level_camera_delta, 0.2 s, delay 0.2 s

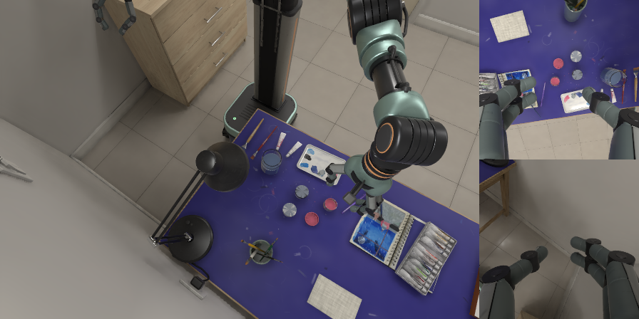R -423 517 674, -39 72 -58, -88 -48 -1, 29, tips 0 -23 145, 12 23 147, -12 23 147. L 214 575 148, -8 99 -8, -69 0 73, 60, tips 0 39 145, 12 -37 146, -12 -37 146. Camera 940, -5 92 39, 100 6 0

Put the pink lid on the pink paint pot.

R500519500500500500501t500500500i500500500m500500500 L500519500500500500501t500500500i500500500m500500500
